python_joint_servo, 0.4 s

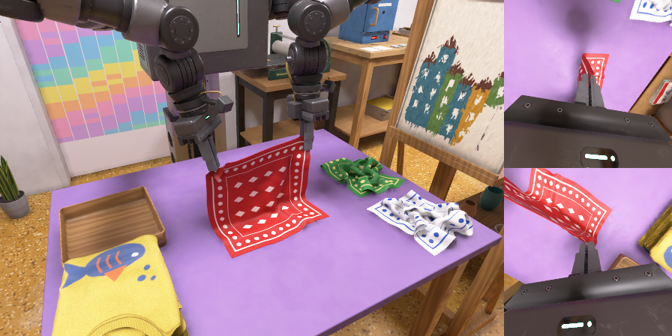R joints 102 25 -112 131 -62 -16 -33, 428 -125 980, 19 19 -96, 71 -71 0, 3. L joints 104 15 -115 126 -67 -9 108, 429 125 970, 14 0 -99, 99 0 14, 2. Torso joints 789. Base. Camera 1003 -319 1335, -76 39 -52, 45 89 0
right.servo_j([1.778, 0.436, -1.949, 2.288, -1.085, -0.271, -0.569])
right.gripper.move(0.003)
left.servo_j([1.819, 0.260, -2.012, 2.197, -1.174, -0.154, 1.880])
left.gripper.move(0.002)
torso.move(0.789)
base.move(0.000, 0.000, 0.000)

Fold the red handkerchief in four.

right.servo_j([1.713, 0.381, -2.013, 2.394, -1.090, -0.429, -0.442])
right.gripper.move(0.006)
left.servo_j([1.752, 0.203, -2.065, 2.301, -1.173, -0.286, 2.025])
left.gripper.move(0.000)
